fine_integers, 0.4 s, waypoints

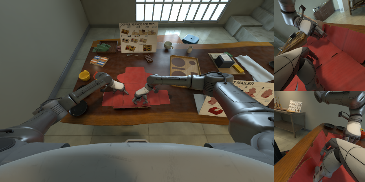R 463 -27 34, -42 -2 -91, -3 100 0, 26, tips 15 21 122, 17 80 123, 7 47 80, -11 44 71. L 569 139 14, 0 -1 -100, -1 100 -1, 73, tips 9 10 132, 16 -111 135, 7 -47 80, -11 -44 72. Base. Head 0 57. Camera 124 0 757, 54 0 -84, 0 -100 0
46273,-2657,3382,434,-27041,118,2620,1486,2109,12197,1673,8028,12331,689,4670,7974,-1067,4391,7109,56900,13894,1433,-206,31379,-124,7304,880,1017,13229,1650,-11069,13452,656,-4747,8020,-1065,-4358,7175,0,0,0,4,9984

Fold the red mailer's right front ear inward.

47582,-3466,4137,365,-27040,90,2595,1492,2125,12259,1615,7990,12335,607,4668,7993,-1067,4408,7125,56634,14184,541,-68,31452,78,5813,946,557,13372,1947,-9862,13750,654,-4745,8009,-1066,-4358,7165,0,1,0,24,9973
